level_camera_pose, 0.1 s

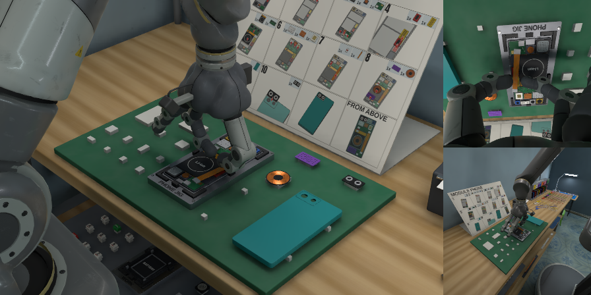R -20 638 927, -1 100 1, -62 -2 79, 13, tips 0 -19 158, 30 124 157, 0 17 160, -30 125 157. Base. Camera 692, -1 55 83, 100 2 0
R495659482499600501438498579013t500500500i500500500m500500500r500500500 B500500500

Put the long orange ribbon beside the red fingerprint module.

R495662482493599509439489579013m500500499r500501500
